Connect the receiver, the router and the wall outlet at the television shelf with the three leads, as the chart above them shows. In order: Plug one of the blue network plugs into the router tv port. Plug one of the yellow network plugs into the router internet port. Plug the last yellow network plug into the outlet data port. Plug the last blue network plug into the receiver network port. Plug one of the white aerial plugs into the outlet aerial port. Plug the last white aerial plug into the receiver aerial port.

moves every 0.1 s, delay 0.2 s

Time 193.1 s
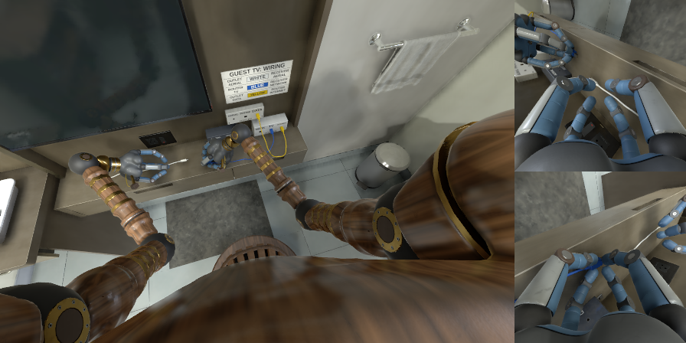C563 R439711370435576497443454568014t500481676i516500675m500515675r478503677e550669291 L390700357562571535492550414032t500526679i525500678m500474679r474500679e421667261

hold
Rt500503498i498500499m500498499r510494495
R501498501t500506497i494500497m500494497r515494493
R502494503500502500500i493500496m500493496r515494492
R504487506500504500500t500506497i496501498m500496498r513494494
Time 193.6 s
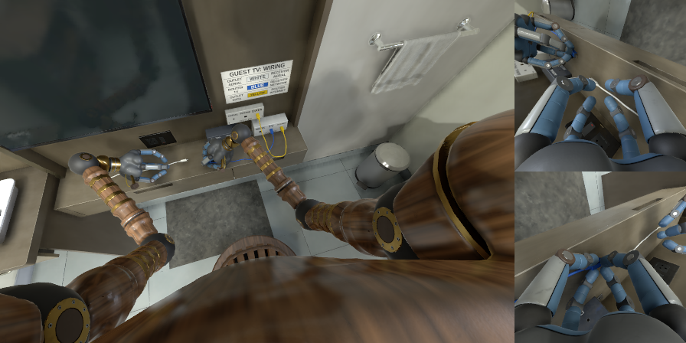C563 R439712370435576497443454568011t500482676i513500674m500513674r479504677e550669291 L390700357562571535492550414032t500526679i525500678m500474679r474500679e421667261

R506483509500506500500t500503499i503501502m501503502r505492498
R509485512500510500500t500502499i505502503m502505503r503492499
R511489513500514500500t500503499
R513493513500516500500t500504498
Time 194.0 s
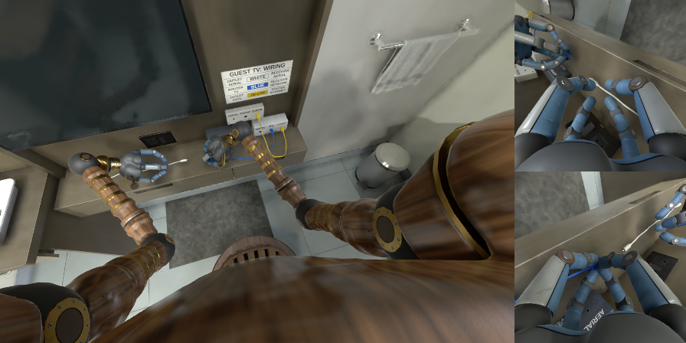C563 R441706373435576502448454572011t500480677i512499673m499511673r480504677e550669290 L390700356562571535492550414032t500526679i525500678m500474679r474500679e421667261

R515497513500518500500
R515499511500518499500
R516498509500518499500t500505497i499500499m500498499r507494496
R516498507500519500500t500507496i497500498m500497498r509494495
